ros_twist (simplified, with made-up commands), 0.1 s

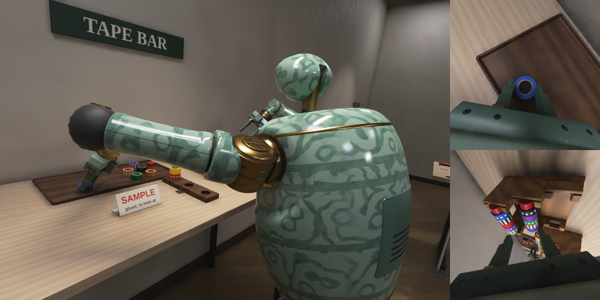R 664 -286 156, 30 67 -68, -83 -17 -53, 52. L 618 461 23, 28 42 -86, 81 -58 -2, 40. Base. Camera -224 604 345, 74 -63 -22, -63 -77 8

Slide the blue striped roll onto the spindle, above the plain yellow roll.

right_twist: {linear: {x: 0.000, y: 0.000, z: 0.000}, angular: {x: 0.00, y: 0.00, z: 0.00}}
right_gripper: {position: 0.052}
left_twist: {linear: {x: -0.008, y: 0.001, z: 0.072}, angular: {x: 0.00, y: 0.00, z: 0.00}}
left_gripper: {position: 0.036}
cmd_vel: {linear: {x: 0.000, y: 0.000}, angular: {z: 0.00}}
